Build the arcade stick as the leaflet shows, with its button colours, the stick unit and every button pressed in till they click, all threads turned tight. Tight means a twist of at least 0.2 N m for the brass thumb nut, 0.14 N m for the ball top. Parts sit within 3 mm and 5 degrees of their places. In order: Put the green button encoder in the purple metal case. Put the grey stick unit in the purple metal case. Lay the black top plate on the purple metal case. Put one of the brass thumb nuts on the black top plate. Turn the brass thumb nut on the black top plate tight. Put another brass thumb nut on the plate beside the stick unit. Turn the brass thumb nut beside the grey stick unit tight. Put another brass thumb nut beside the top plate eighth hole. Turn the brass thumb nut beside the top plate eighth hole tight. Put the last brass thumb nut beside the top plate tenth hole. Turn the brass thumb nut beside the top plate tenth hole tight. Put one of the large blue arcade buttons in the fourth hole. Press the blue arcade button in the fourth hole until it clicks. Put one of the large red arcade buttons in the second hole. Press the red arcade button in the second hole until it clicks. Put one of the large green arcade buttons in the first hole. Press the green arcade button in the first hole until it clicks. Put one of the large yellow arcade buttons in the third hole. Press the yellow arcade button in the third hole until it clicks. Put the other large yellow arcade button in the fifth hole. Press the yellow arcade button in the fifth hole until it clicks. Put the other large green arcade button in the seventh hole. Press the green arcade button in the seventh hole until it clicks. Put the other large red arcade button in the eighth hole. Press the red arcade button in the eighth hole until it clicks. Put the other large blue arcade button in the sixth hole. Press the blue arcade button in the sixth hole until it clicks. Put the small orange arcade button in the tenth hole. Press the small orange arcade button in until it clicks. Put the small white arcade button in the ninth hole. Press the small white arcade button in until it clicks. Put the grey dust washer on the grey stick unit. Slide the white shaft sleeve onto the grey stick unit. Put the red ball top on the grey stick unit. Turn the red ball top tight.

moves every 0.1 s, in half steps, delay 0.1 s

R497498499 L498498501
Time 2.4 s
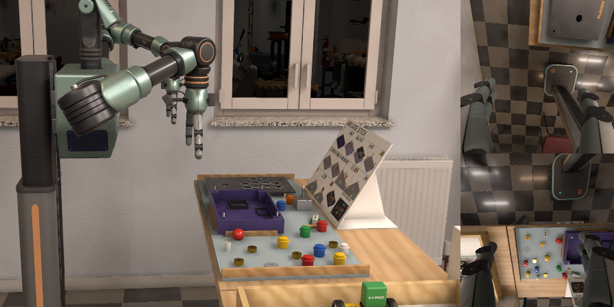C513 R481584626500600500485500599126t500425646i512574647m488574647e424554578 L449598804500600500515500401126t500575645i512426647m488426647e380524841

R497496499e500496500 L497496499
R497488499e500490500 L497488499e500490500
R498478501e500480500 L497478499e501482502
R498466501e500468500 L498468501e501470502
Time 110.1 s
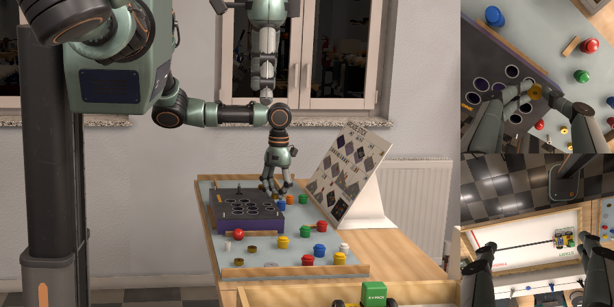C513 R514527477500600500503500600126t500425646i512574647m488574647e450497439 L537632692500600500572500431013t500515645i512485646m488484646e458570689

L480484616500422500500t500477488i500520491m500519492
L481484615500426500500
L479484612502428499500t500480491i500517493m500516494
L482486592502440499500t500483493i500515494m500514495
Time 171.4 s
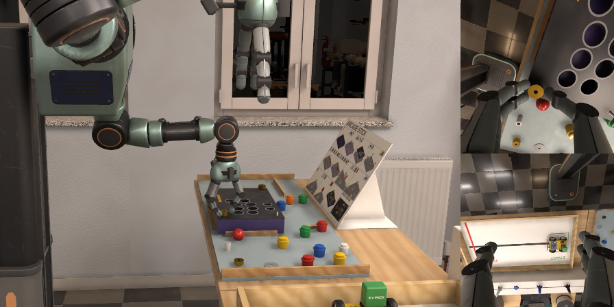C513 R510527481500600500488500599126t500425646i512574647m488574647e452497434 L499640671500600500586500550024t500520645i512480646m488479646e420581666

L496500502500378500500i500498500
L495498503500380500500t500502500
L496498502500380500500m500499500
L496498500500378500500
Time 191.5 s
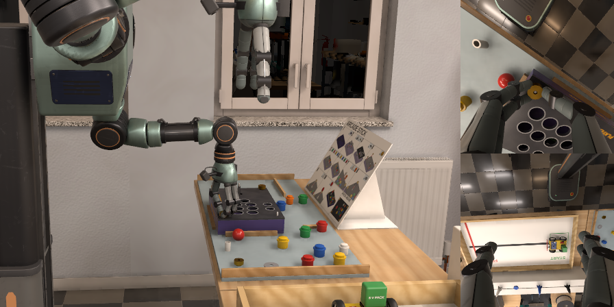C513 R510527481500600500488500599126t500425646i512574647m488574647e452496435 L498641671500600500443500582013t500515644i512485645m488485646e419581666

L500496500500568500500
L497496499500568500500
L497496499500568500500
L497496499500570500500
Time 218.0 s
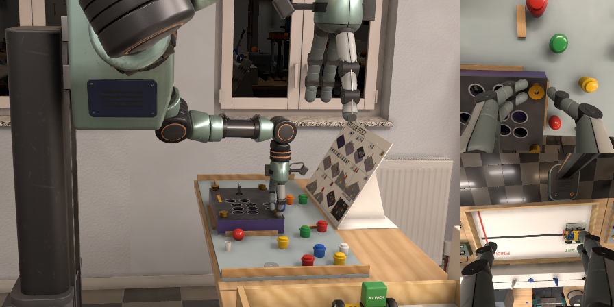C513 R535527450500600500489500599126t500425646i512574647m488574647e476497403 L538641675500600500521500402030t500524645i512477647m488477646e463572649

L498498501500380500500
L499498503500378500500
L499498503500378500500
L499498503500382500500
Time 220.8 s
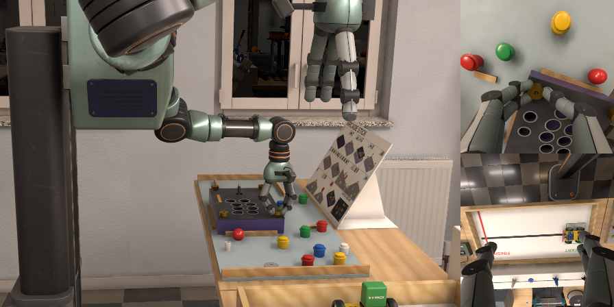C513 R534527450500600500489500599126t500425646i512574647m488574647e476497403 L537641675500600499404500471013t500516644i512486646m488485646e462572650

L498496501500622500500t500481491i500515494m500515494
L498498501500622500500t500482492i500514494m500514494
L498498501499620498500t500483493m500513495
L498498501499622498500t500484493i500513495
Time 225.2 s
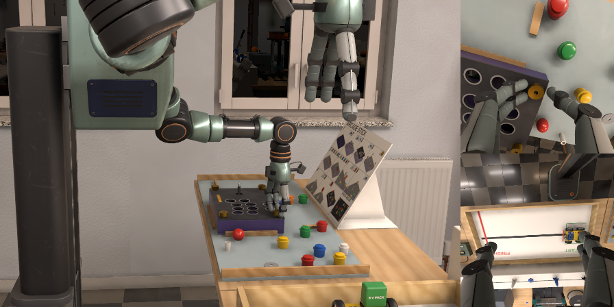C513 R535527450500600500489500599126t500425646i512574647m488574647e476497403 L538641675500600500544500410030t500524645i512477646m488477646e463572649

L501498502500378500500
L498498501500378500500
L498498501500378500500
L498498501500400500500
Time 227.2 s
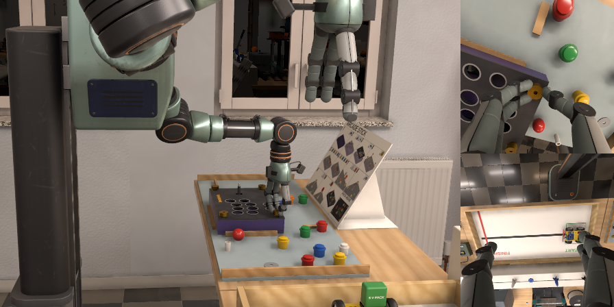C513 R535527450500600500489500599126t500425646i512574647m488574647e476497403 L538641674500600500532500405013t500515644i512485645m488485645e463572649

L496498502500622500500
L495498503499622498500t500478489i500516494m500517493
L496498505499622498500
L497498504500620500500
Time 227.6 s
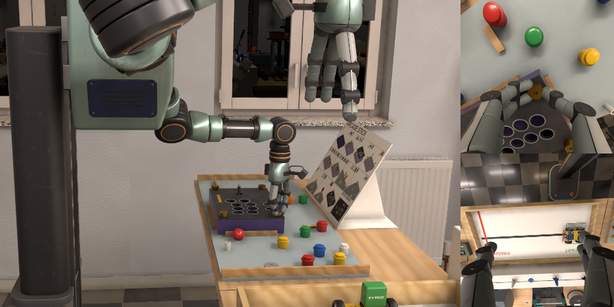C513 R535527450500600500489500599126t500425646i512574647m488574647e476497403 L537641675500600500449500414013t500515644i512485645m488485645e463572649

L497498504500620500500t500479490
L498498505500622500500i500515494m500516494
L498498505499624498500
L500498504499622498500
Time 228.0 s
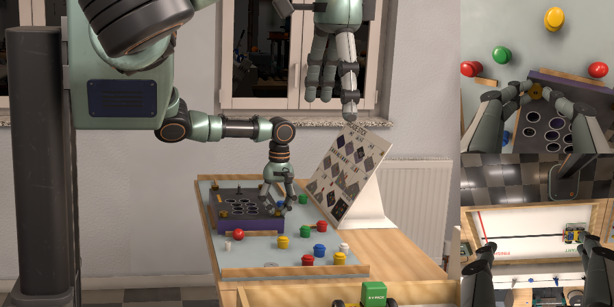C513 R535527450500600500489500599126t500425646i512574647m488574647e476497403 L537641675500600500402500482013t500515644i512485646m488485645e462572649

L500498504500620500500t500480491i500514494m500515494
L502498504502624499500
L502498504502622499500t500481491
L501498502500622500500i500514495
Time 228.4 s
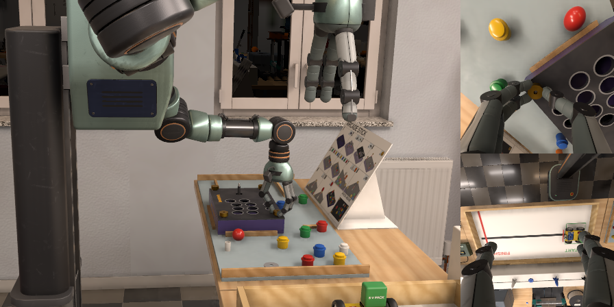C513 R534527450500600500489500599126t500425646i512574647m488574647e476497403 L537641675500600500422500562013t500515644i512485646m488485645e463572650

L503498501500620500500i500513495m500514494
L503498501500622500500
L503498501499622498500
L502498499499620498500t500482492
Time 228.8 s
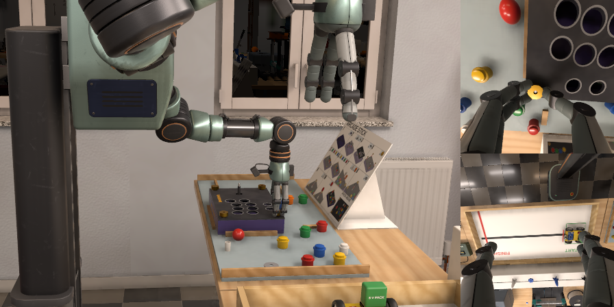C513 R535527450500600500489500599126t500425646i512574647m488574647e476497403 L537641676500600500495500600014t500515644i512485646m488485645e463572649

L502498499500622500500
L501498497502622499500
L501498497500620500500
L499498498500588500500
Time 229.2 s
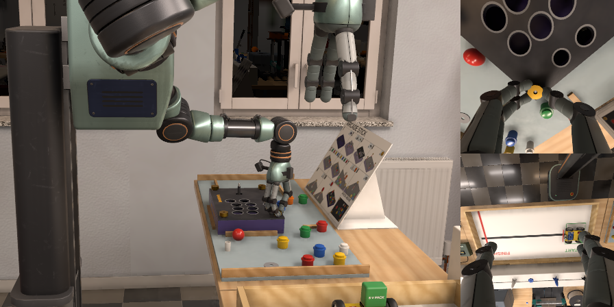C513 R535527450500600500489500599126t500425646i512574647m488574647e476497403 L538641676500600500573500569014t500515644i512485646m488484646e464572649

L499498498500542500500
Lt500486494i500510496m500511496
Lt500489496i500508498m500509497
Lt500490496i500507498m500508497
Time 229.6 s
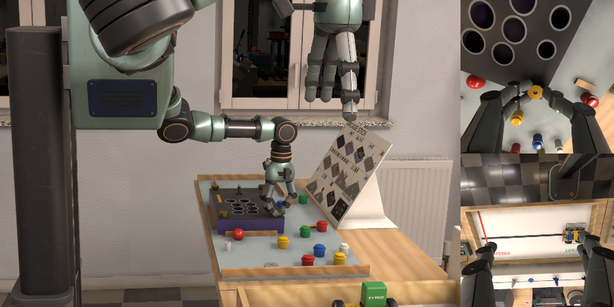C513 R535527450500600500489500599126t500425646i512574647m488574647e476497403 L538641675500600500589501545014t500515644i512484646m488484646e464572649

L497498499499496498500t500495498i500504499m500504499
L497498499500492500500t500500499i500500499m500500499
L498498501500490500500t500501500i500499500m500499500
L498498501500488500500t500502500i500497500m500497500
L498498501502460499500t500503500i500496500m500497500
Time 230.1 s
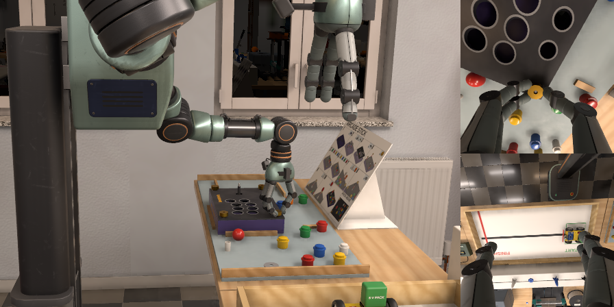C513 R535527450500600500489500599126t500425646i512574647m488574647e476497403 L538641675500600500587500549017t500517645i512483646m488483646e464572649

L496498500500418500500t500504500m500497500
L496498500500388500500i500497500
L496498502500380500500t500502500
L496498500500378500500t500502500m500499500
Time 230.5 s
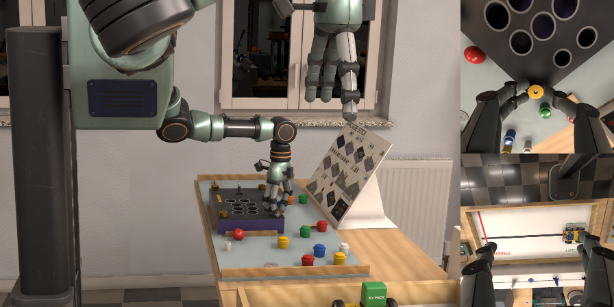C513 R535527450500600500489500599126t500425646i512574647m488574647e476497403 L538641676500600500553500585024t500521645i512479646m488479646e463572649

L496498500500378500500t500502500i500499500m500498500
L496498500500378500500t500502501
L496498500500378500500m500499501
L496500500500378500500
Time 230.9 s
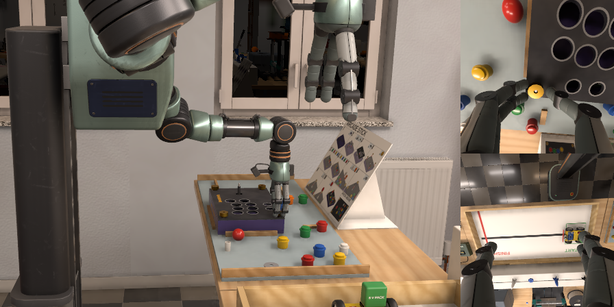C513 R535527450500600500489500599126t500425646i512574647m488574647e476497403 L538641676500600500472500596028t500523645i512478646m488478646e463572650

L496500497500378500500t500501500i500499500
L496498497500380500500
L498498496500378500500
L497498499500378500500
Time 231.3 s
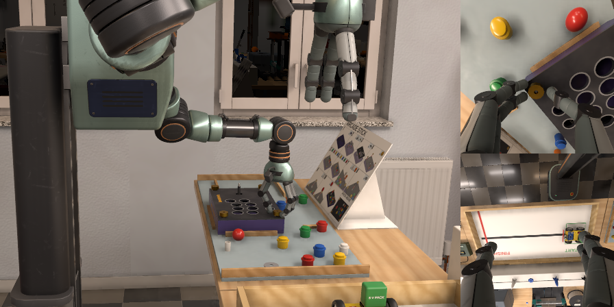C513 R535527450500600500489500599126t500425646i512574647m488574647e476497403 L537641675500600500409500542030t500524645i512477646m488477647e463572649

L499498498500376500500
L499498498500378500500
L499498498499378498500
L499498498500380500500
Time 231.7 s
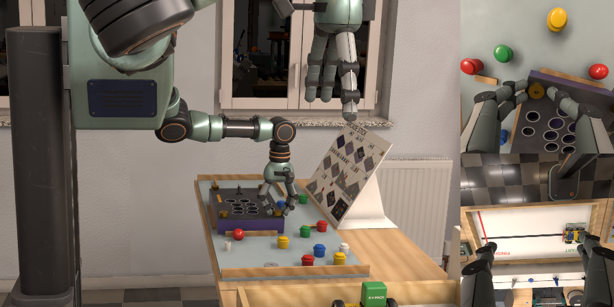C513 R535527450500600500489500599126t500425646i512574647m488574647e476497403 L537641675500600500409500458030t500524645i512477646m488477647e463572649

L499498498500378500500
L501498497500378500500
L499500498500378500500
L500498500500378500500
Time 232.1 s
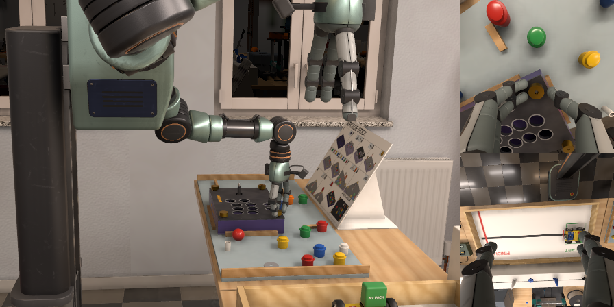C513 R535527450500600500489500599126t500425646i512574647m488574647e476497403 L538641675500600500472500404030t500524645i512477646m488477647e463572649

L500498500500380500500
L501498502500378500500
L498498501500380500500
L499498503500378500500
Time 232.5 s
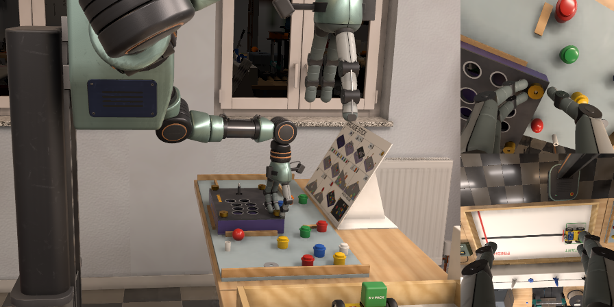C513 R535527450500600500489500599126t500425646i512574647m488574647e476497403 L538641675500600500554500416030t500524645i512477646m488477647e463572649

L499498503500378500500
L499498503500378500500
L498498501500398500500
L498498501500446500500
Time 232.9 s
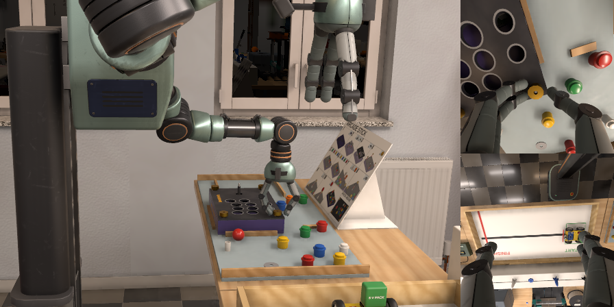C513 R535527450500600500489500599126t500425646i512574647m488574647e476497403 L538641675500600500599500487030t500524645i512477646m488477647e464572649

hold
hold
L497498499500504500500t500497500i500502501m500504500
L497498499500508500500t500488500i500511501m500512500
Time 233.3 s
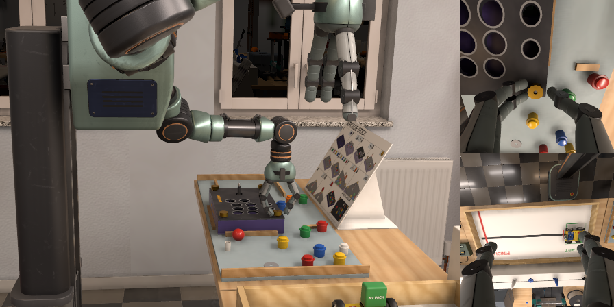C513 R535527450500600500489500599126t500425646i512574647m488574647e476497403 L538641675500600500599500511030t500524645i512477646m488477647e464572649

L497500499500510500500i500511500
L497500499500510500500t500495500i500506500m500506500
L499500498500510500500t500494497i500506497m500507497
L500500500500518500500t500480490i500516493m500517492
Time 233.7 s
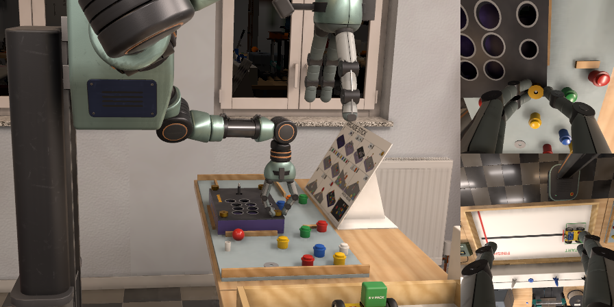C513 R534527450500600500489500599126t500425646i512574647m488574647e476497403 L538641675500600500600500505018t500518647i512483648m488483648e464572649

L500500500500552500500t500468482i500525488m500525487
L499498498500590500500t500466479i500528486m500528486
L499498498500614500500t500467480i500527487
L497496499500618500500t500468481
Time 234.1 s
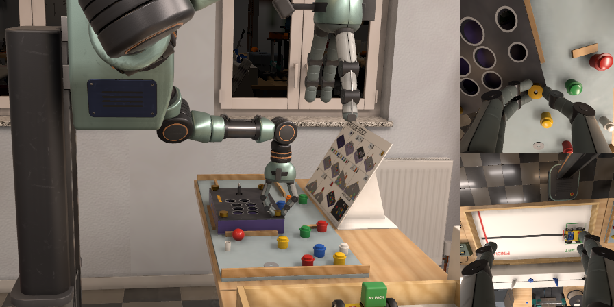C513 R535527450500600500489500599126t500425646i512574647m488574647e476497403 L538641675499600500595500470013t500515645i512485646m488486646e464572649

L497496499499620498500
L496496500499618498500
L496496500500620500500
L496496500500620500500
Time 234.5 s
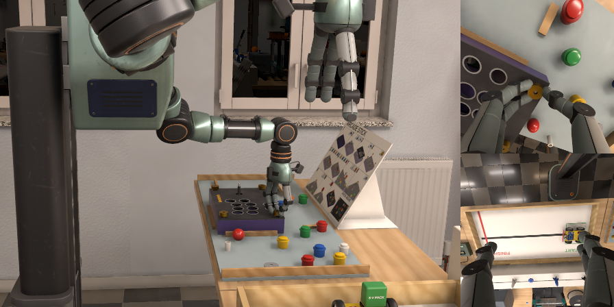C513 R535527450500600500489500599126t500425646i512574647m488574647e476497403 L538641675499600500543500410013t500515644i512485646m488486646e464572649

L496496500500618500500
L496496500499618498500
L496496502500618500500
L496496502500618500500
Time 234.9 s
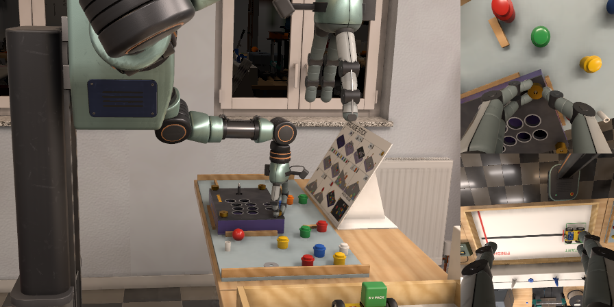C513 R535527450500600500489500599126t500425646i512574647m488574647e476497403 L537641675500600501461500408013t500515644i512485646m488486646e463572649

L496496502500618500500
L496496502500616500500
L498496501500600500500
L498496501500582500500
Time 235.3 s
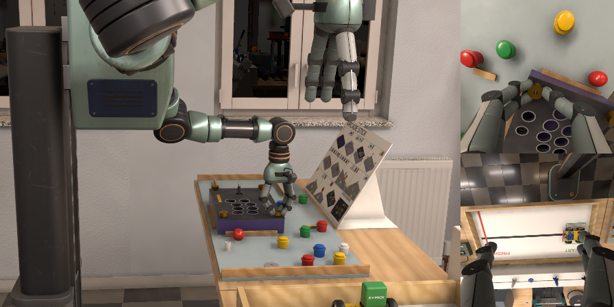C513 R535527450500600500489500599126t500425646i512574647m488574647e476497403 L537641675500600501406501466013t500515644i512485646m488486646e462572649

L498496501500570500500
L498496501501568502500
L498496501501570502500
L498496501500568500500
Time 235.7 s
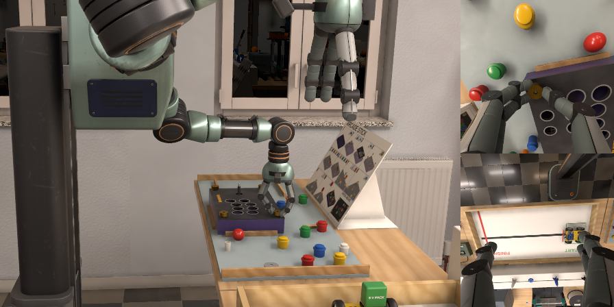C513 R535527450500600500489500599126t500425646i512574647m488574647e476497403 L537641675501600501402500520013t500515644i512485646m488486646e462572649

L498496501500568500500
L498496501500568500500
L498496501501568502500
L498496501501568502500
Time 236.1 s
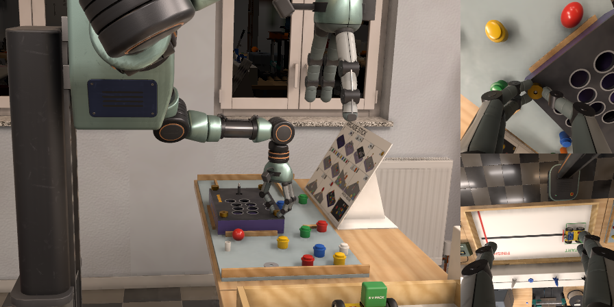C513 R535527450500600500489500599126t500425646i512574647m488574647e476497403 L537641676501600501422500563013t500515644i512485646m488486646e462572650

L500496500501568502500
L500496500500570500500
L498496501500568500500
L498496501500570500500
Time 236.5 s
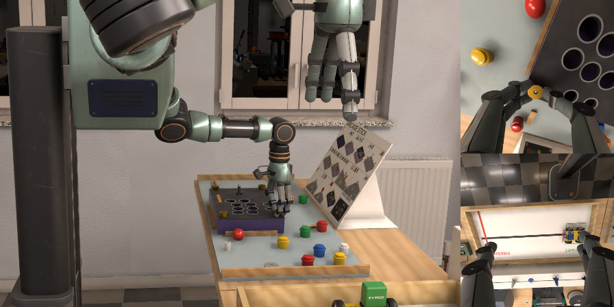C513 R535527450500600500489500599126t500425646i512574647m488574647e476497403 L537641676500600501459500591012t500515644i512485646m488486646e462572650

L498496501500568500500
L497496499500570500500
L497496499500568500500
L497496499503566501500
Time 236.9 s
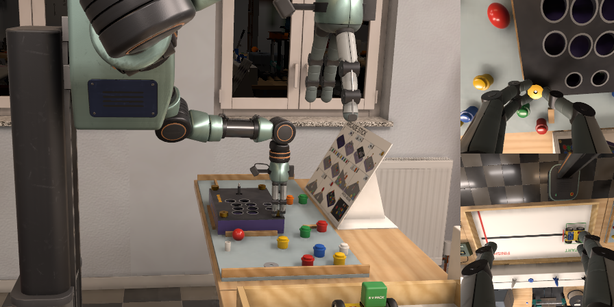C513 R535527450500600500489500599126t500425646i512574647m488574647e476497403 L538641676501600500507500600012t500515644i512485646m488487646e463571650

L497496499503550501500
L496496500500534500500
L497498499500496500500i500529486m500524488
hold
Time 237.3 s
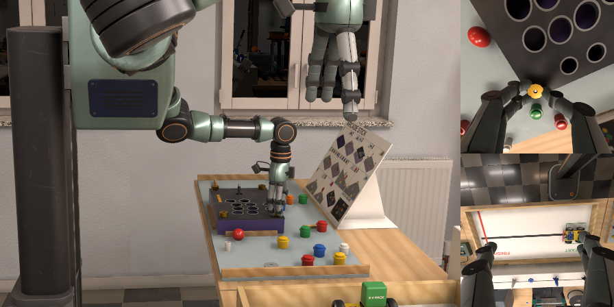C513 R535527450500600500489500599126t500425646i512574647m488574647e476497403 L538641676500600500541500591012t500515644i512484647m488488646e463572649

hold
hold
hold
L497498499500510500500
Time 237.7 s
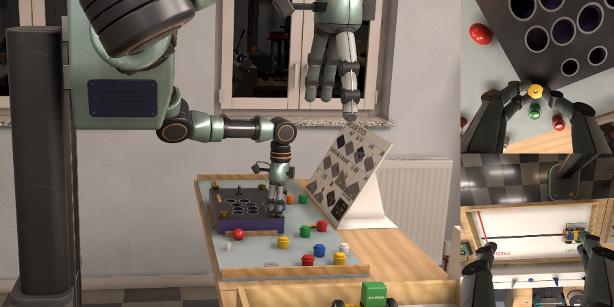C513 R535527450500600500489500599126t500425646i512574647m488574647e476497403 L538641676500600500535500594012t500515644i512484647m488487646e463572649

L497498499500518500500
L497498499500524500500
L496498500502522499500
L496498500502516499500
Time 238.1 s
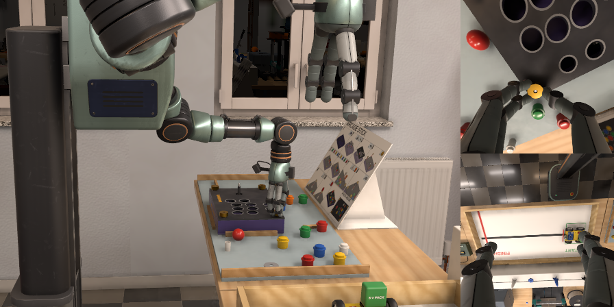C513 R535527450500600500489500599126t500425646i512574647m488574647e476497403 L538641676500600500545500589012t500515644i512484647m488488646e464572649

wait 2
L497496499t500476487i500523490m500518492
Lt500491497i500508498m500506498
Lt500501500i500499500m500499500
Lt500502500i500498500m500498500
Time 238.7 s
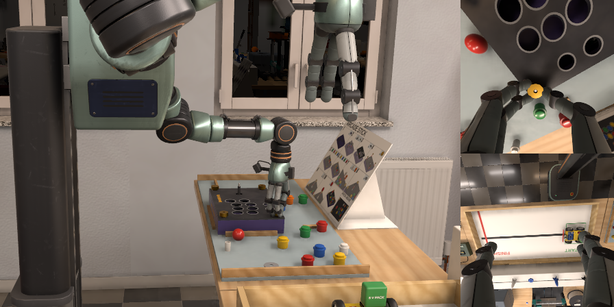C513 R535527450500600500489500599126t500425646i512574647m488574647e476497403 L538641675500600501549499587014t500516645i512483647m488487646e463572649

L496496500t500503500i500498500m500497500
L497492499500500500500t500503500i500497500m500496500
L502478495500494500500t500513500i500489499m500485500
L507466484500488500500t500521500i500482499m500474499
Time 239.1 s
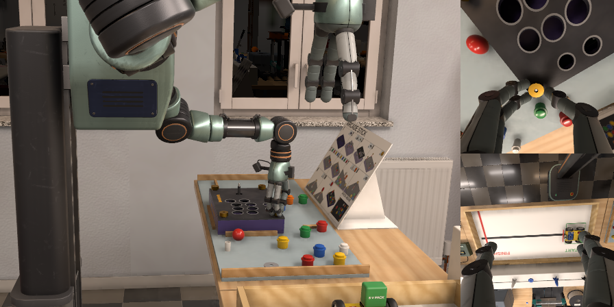C513 R535527450500600500489500599126t500425646i512574647m488574647e476497403 L538640675500600501549499587022t500520645i512480647m488483647e463572649

L521468459497470499500i500482499m500478499
L537482431497452499500i500488500m500487500
L552496407500436500500
L557506400500430500500
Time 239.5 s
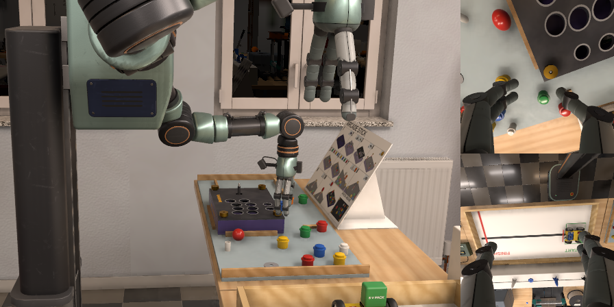C513 R534527450500600500489500599126t500425646i512574647m488574647e476497403 L544635665501600500526500597061t500540645i512462647m488461646e466573646

L558514395500426500500
L555516401500428500500
L550516408500434500500
L540512428500446500500
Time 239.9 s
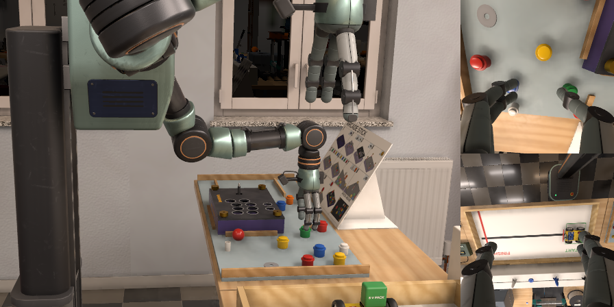C513 R535527449500600500489500599126t500425646i512574647m488574647e476496403 L556638645500600500476500597063t500540645i512461647m488460647e477580630

L532510441499458498500
L521506459499470498500
L509502479500482500500
hold
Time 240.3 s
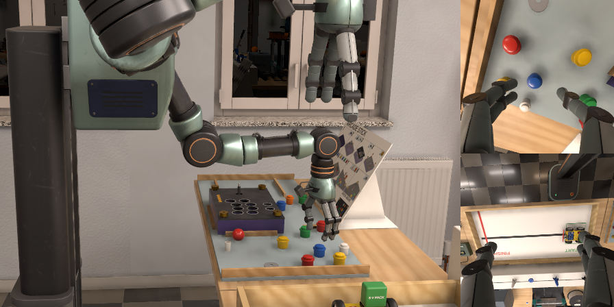C513 R535527449500600500489500599126t500425646i512574647m488574647e476497403 L562640634500600500450500587063t500540645i512461647m488460647e483580619

hold
hold
hold
hold
hold
